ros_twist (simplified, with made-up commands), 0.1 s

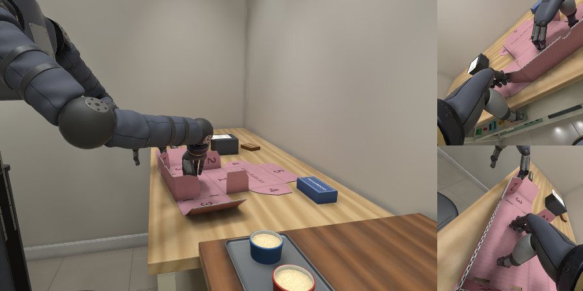R 502 -64 17, 0 2 -100, -5 100 2, 81, tips 15 -1 124, 21 95 125, 4 94 126, -13 95 122, -28 96 106. L 378 124 53, 14 1 -99, -99 -7 -14, 79, tips 15 1 124, 21 -93 125, 4 -94 125, -12 -95 122, -28 -96 107. Base. Camera 410 -903 357, 21 95 -25, 98 -22 0

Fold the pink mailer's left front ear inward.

right_twist: {linear: {x: 0.000, y: 0.000, z: 0.000}, angular: {x: 0.00, y: 0.00, z: 0.00}}
right_gripper: {position: 0.066}
right_thumb: {thumb_x: -0.009, thumb_y: 0.008, thumb_z: 0.002}
right_index: {index_x: 0.000, index_y: 0.000, index_z: 0.000}
right_middle: {middle_x: 0.000, middle_y: 0.000, middle_z: 0.000}
right_ring: {ring_x: 0.000, ring_y: 0.000, ring_z: 0.000}
right_little: {little_x: 0.000, little_y: 0.000, little_z: 0.000}
left_twist: {linear: {x: 0.084, y: -0.097, z: 0.009}, angular: {x: -0.02, y: 0.10, z: -0.18}}
left_gripper: {position: 0.080}
left_thumb: {thumb_x: 0.000, thumb_y: 0.000, thumb_z: 0.000}
left_index: {index_x: 0.000, index_y: 0.000, index_z: 0.000}
left_middle: {middle_x: 0.000, middle_y: 0.000, middle_z: 0.000}
left_ring: {ring_x: 0.000, ring_y: 0.000, ring_z: 0.000}
left_little: {little_x: 0.000, little_y: 0.000, little_z: 0.000}
cmd_vel: {linear: {x: 0.000, y: 0.000}, angular: {z: 0.00}}
